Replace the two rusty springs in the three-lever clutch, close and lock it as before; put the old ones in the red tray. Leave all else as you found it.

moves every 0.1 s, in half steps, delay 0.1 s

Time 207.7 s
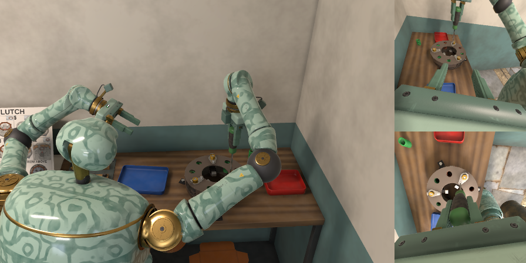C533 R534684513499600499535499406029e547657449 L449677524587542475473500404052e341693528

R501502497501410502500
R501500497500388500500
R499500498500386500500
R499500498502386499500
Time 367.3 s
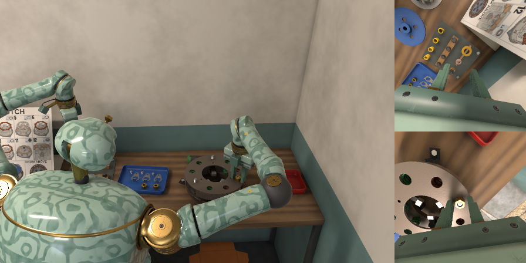C533 R540723509499600498572499431030e555672439 L385700546500600500455500589044e322661512

R499498498500624500500
R500498500500624500500
R500500500499624498500e501504502
R499500498499624498500
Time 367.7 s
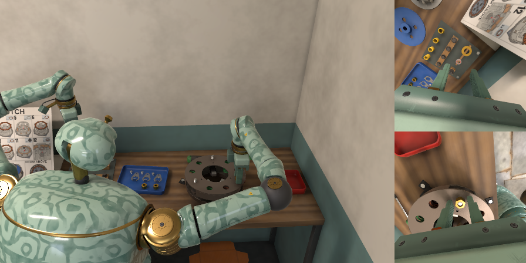C533 R540723509499600499491499400030e555674440 L385700546500600500455500589044e322661512

R499498498500624500500
R499500498500624500500
R500500500500624500500
R500498500500616500500
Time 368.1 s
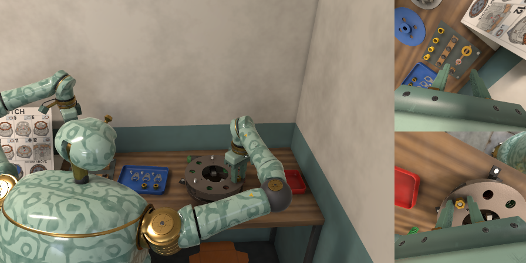C533 R540723509499600498417499445030e555676440 L385700546500600500455500589044e322661512

R499498498500574500500
R499500498500530500500
hold
hold
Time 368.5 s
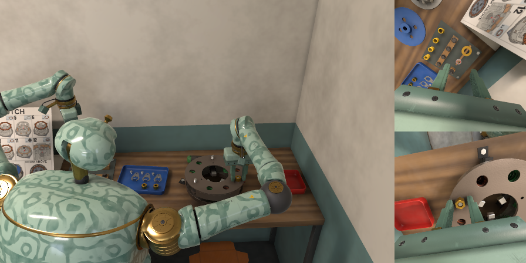C533 R540723509499600498401499487030e556678440 L385700546500600500455500589044e322661512

hold
hold
hold
R497498499
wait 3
R499500498500498500470
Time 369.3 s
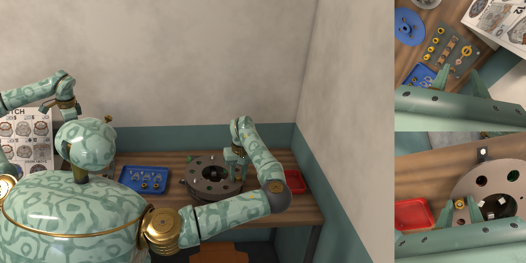C533 R540723509499600498401499487030e556678440 L385700546500600500455500589044e322661512

R499500498500490500500
R500500500500450500500e498486501
R497498499500408500500
R497498499500388500500
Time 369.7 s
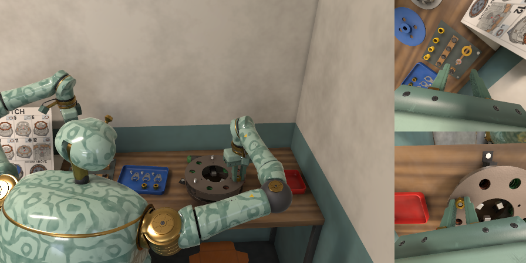C533 R540723509499600499407499464018e555677440 L385700546500600500455500589044e322661512

R497498499500382500500
R497498499500382500500
R497498499500382500500
R497498499500382500500
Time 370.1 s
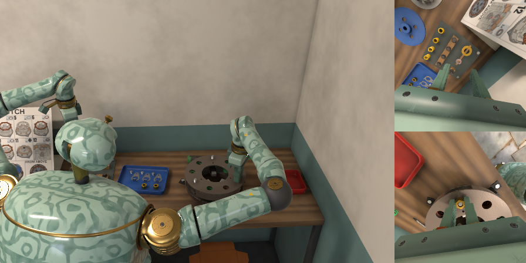C533 R540723509500600499464499407018e555675440 L385700546500600500455500589044e322661512

R497498499500380500500
R497498499500380500500
R497498499498382501500e495486497
R497498497498382501500
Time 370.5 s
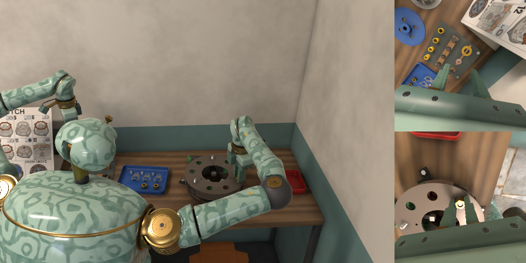C533 R540723509500600499547499412018e555673440 L385700546500600500455500589044e322661512

R497498497498382501500
R497498497498382501500
R497498497498382501500
R497498497498380501500
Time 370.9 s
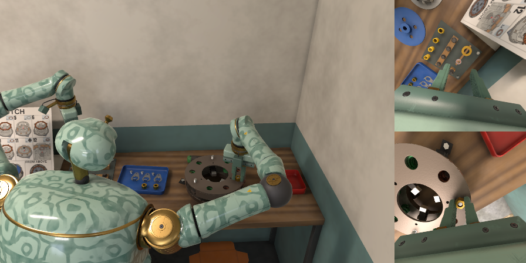C533 R540723510500600499597500476018e554671439 L385700546500600500455500589044e322661512

R497498497498380501500
R497498497498382501500e496484499
R499498496498382501500
R499498496498382501500
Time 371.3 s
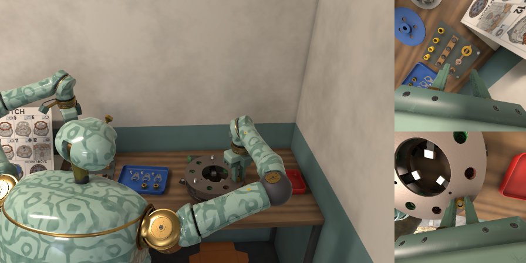C533 R540723510500600499582501557018e554669439 L385700546500600500455500589044e322661512

R499498496498382501500
R499498498498382501500
R499498498498382501500
R499498498498382501500
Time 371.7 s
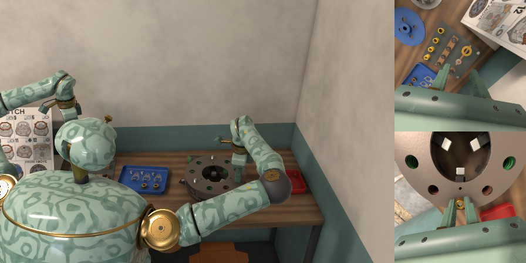C533 R540723509499600499511501599018e553668439 L385700546500600500455500589044e322661512

R499498498498386501500
R499498498500400500500
R499498498500418500512e496490501
R499498498498450501500
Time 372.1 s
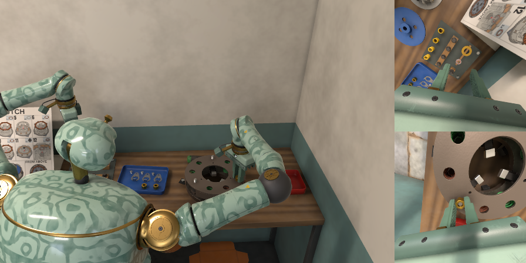C533 R540723509499600499439500579018e553667439 L385700546500600500455500589044e322661512

R499498498498488501500
R499498498500546500500
R499500498499596498500
R499500498499620498500
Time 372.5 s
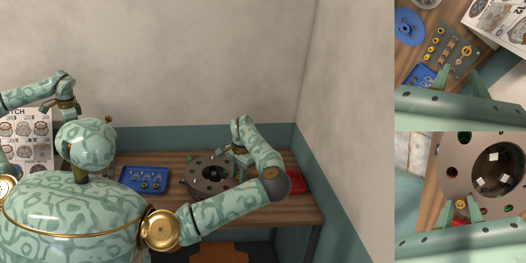C533 R540723509499600498445501584030e553666439 L385700546500600500455500589044e322661512

R500498500502624499500
R500498500502624499500
R499500498500624500500e500500500
R499500498500624500500
